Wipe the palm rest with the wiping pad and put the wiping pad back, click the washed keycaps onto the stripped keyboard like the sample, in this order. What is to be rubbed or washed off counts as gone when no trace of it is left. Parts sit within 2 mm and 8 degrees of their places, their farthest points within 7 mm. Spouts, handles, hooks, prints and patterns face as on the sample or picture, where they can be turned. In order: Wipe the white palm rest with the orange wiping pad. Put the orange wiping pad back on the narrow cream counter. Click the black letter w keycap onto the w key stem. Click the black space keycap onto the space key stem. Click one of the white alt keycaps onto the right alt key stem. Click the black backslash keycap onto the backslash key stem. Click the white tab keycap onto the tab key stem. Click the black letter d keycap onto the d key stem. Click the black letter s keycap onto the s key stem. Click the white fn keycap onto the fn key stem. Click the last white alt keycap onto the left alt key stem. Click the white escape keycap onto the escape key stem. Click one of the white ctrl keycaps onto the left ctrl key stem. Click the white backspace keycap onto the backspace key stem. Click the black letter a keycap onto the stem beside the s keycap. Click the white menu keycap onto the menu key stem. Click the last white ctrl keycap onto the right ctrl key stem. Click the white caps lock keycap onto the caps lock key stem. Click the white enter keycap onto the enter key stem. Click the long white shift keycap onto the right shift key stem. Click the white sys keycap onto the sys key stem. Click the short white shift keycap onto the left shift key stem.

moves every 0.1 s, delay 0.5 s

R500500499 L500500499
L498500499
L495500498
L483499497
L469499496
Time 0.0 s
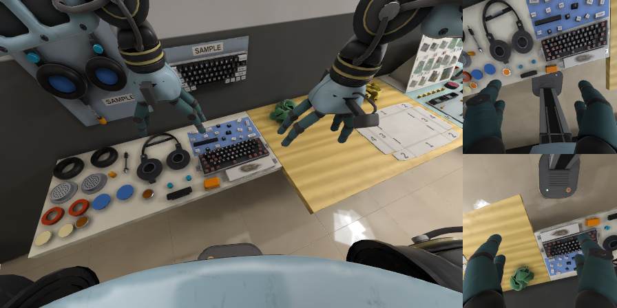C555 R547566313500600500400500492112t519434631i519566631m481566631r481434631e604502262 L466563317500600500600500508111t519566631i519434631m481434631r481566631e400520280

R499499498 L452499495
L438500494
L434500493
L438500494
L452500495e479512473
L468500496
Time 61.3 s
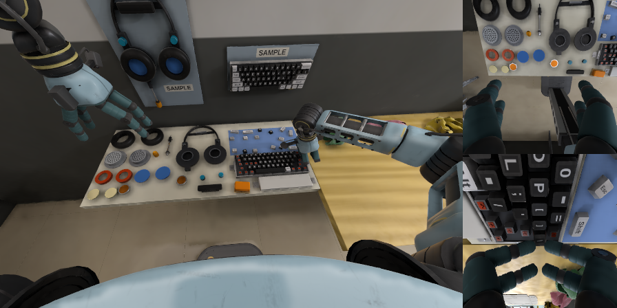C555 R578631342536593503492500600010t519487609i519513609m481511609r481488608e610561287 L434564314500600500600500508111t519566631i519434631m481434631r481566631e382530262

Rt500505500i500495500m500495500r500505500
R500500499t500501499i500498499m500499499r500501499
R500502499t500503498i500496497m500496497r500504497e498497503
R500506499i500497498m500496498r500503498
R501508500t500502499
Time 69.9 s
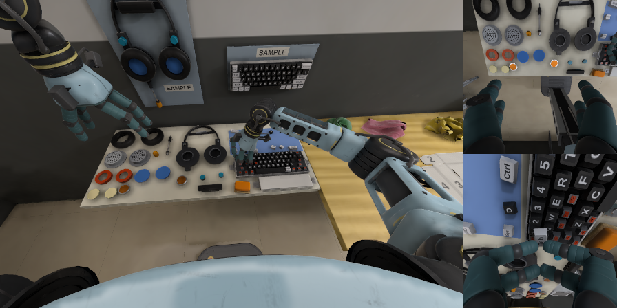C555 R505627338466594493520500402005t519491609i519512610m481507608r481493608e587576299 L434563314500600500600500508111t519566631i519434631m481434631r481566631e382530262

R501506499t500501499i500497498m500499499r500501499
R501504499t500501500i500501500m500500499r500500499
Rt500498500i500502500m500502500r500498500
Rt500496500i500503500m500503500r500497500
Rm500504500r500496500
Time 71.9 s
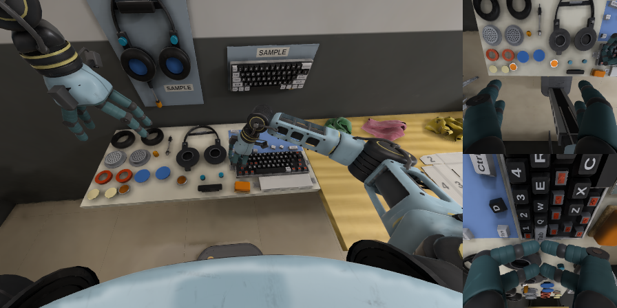C555 R502629337464593497507500400000t519494610i519507609m481507610r481493610e588577298 L434563314500600500600500508111t519566631i519434631m481434631r481566631e382530262

R501514498t500502499i500497498m500496497r500504497
Rt500502500i500497499
hold
Ri500497501
hold
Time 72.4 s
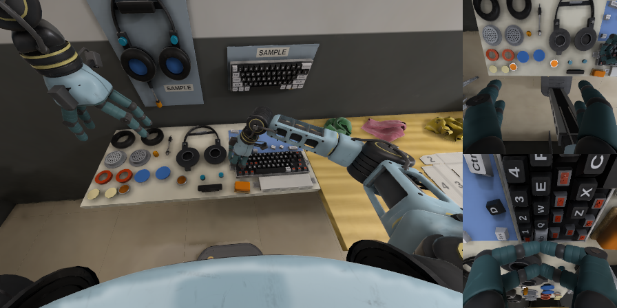C555 R502631337464593498507500400000t519494608i519506608m481506609r481493609e587578298 L434563314500600500600500508111t519566631i519434631m481434631r481566631e382530262

hold
R502507499
R502503499
R502496499499501502500
R502489500499503502500
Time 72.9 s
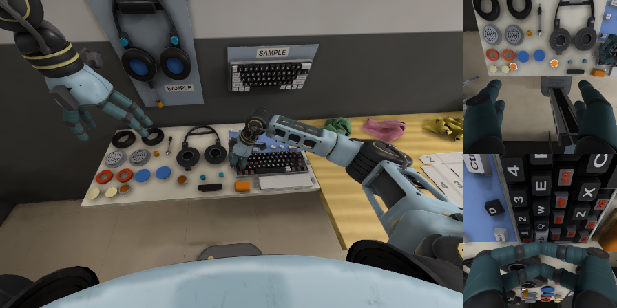C555 R502632338465594498507501400000t518495605i519506605m481505609r481494609e587579299 L434564315500600500600500508111t519566631i519434631m481434631r481566631e382530263

R503486503500509502500t500500501i500498501m500498498r500502498
R504487508500518501500t500496501i500502501m500503500r500498500
R507491515500531501500t500494501i500505501m500506500r500495500
R510496522500542500500t500494500i500506500m500506500r500494500
R513498527500551500500t500495500i500506500m500506500r500494500
R515499529501555500500
R517500529501557500500
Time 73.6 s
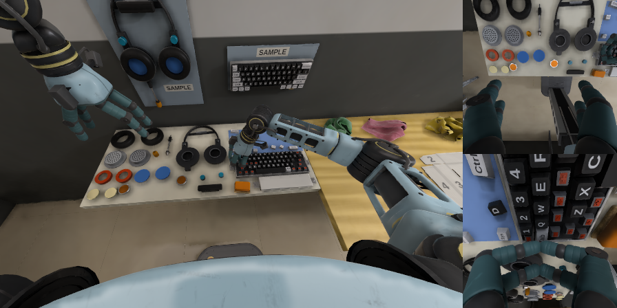C555 R502629338464593499501500400000t519494608i519507608m481506609r481493609e588577298 L434563314500600500600500508111t519566631i519434631m481434631r481566631e382529262

R518500527501557500500
R517501524501552500500
R515503520501545500500
R511507514501532500500
R507510508501520500500
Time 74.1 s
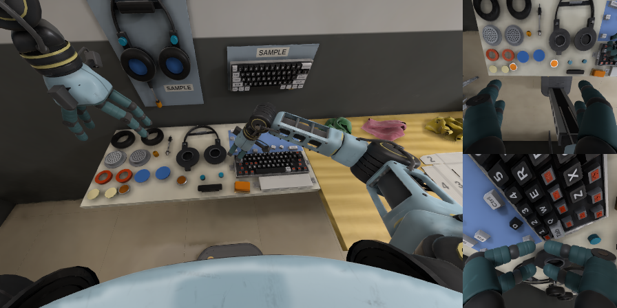C555 R507628348471594520442500418011t518487609i519514609m481513609r481486609e588578297 L434563314500600500600500508111t519566631i519434631m481434631r481566631e382530262

R504510503
R502508500500504500500
hold
hold
hold
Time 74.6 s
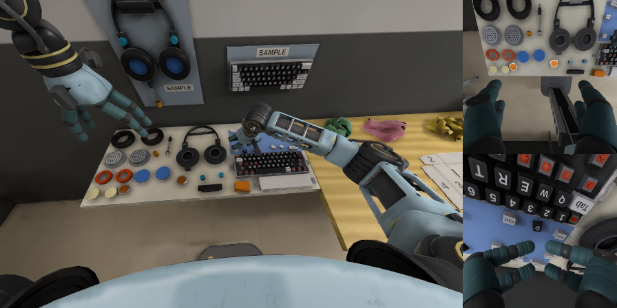C555 R513629357489593534405500469012t518486609i519514609m481514609r481486609e585580298 L434563314500600500600500508111t519566631i519434631m481434631r481566631e382530262

hold
R501505499
R501509498
R501512498
R501512498501500500500
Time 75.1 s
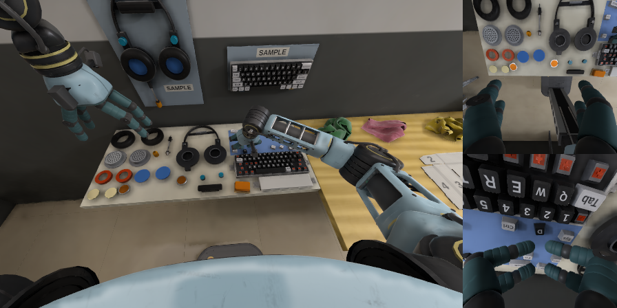C555 R514632358491593534403500474012t518486609i519514609m481514609r481486609e584581298 L434563314500600500600500508111t519566631i519434631m481434631r481566631e382530262

hold
R500504499
hold
Rt500505500i500495500m500495500r500505500
R501500499
Rt500505500i500495500m500495500r500505500
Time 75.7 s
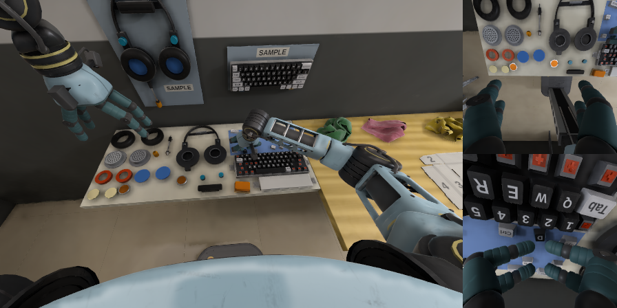C555 R514636358491593535403500474012t518486609i519514609m481514609r481486609e584583297 L434563314500600500600500508111t519566631i519434631m481434631r481566631e382530262

Rt500505500i500495500m500495500r500505500
Rt500500499i500500499m500495500r500505500
Rt500500499i500500499r500505500
Rt500502498i500496498m500499499r500501499
Rt500504498i500495497m500498497r500502497
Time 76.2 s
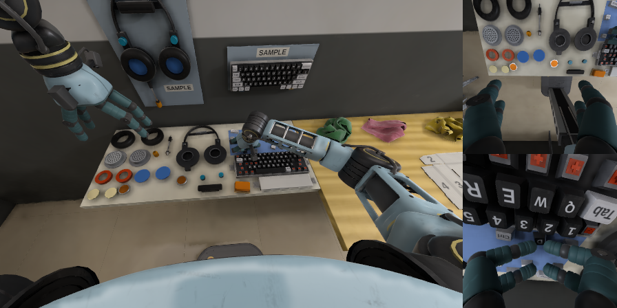C555 R514636358491593535403500474005t519490609i519511609m481511609r481489609e584583297 L434563314500600500600500508111t519566631i519434631m481434631r481566631e382530262

hold
R500497499i500495497
R500495499
R500490499
R501487499
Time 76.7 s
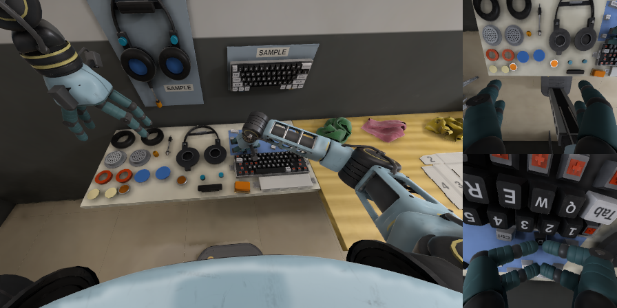C555 R514636358491593535403500474004t519491609i519511609m481506609r481493609e584583297 L434563314500600500600500508111t519566631i519434631m481434631r481566631e382530262

R501489499
hold
hold
hold
hold
R501497499
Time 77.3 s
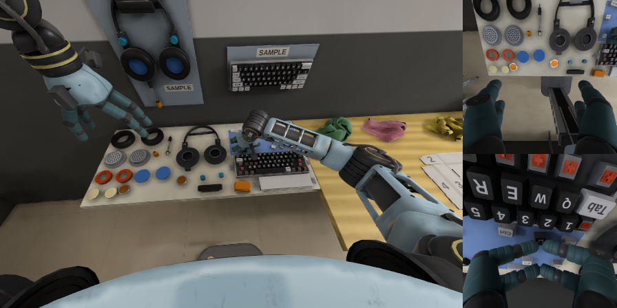C555 R514633358491593535403500474004t519491609i519511610m481506608r481493608e584582297 L434563314500600500600500508111t519566631i519434631m481434631r481566631e382530262

R501494499
R502489498
R503485494500501501500
R509486485500504501500
R515489475500508500500
R522494464499511500500
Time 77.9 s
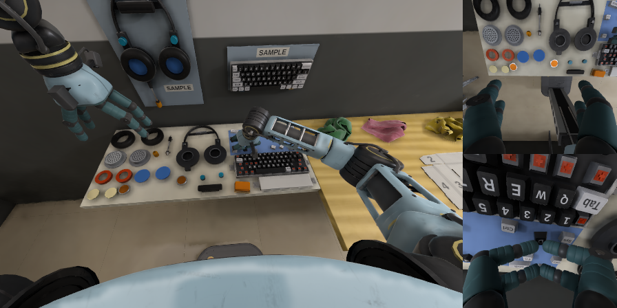C555 R514632358491593535403500474004t519491609i519511610m481506608r481493608e584582297 L434563314500600500600500508111t519566631i519434631m481434631r481566631e382530262

R525498458499512500500
R524501461499511500500
R518502469499509500500
R512502481
R506503490
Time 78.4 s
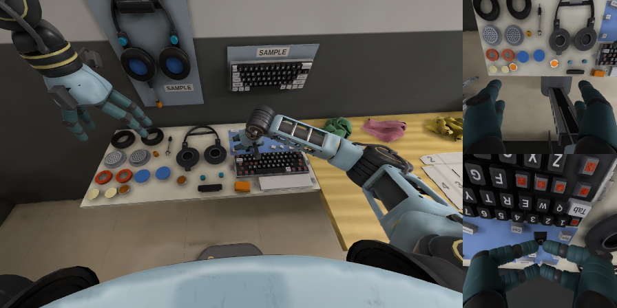C555 R517627352492593536402500479004t519491609i519511610m481506608r481493608e588581296 L434563314500600500600500508111t519566631i519434631m481434631r481566631e382530262

R503505496500502499500
R501507498
R500508498
R500507498500500500500t500502499i500495497e500499500
R501505499t500501500i500498499m500499500r500501500
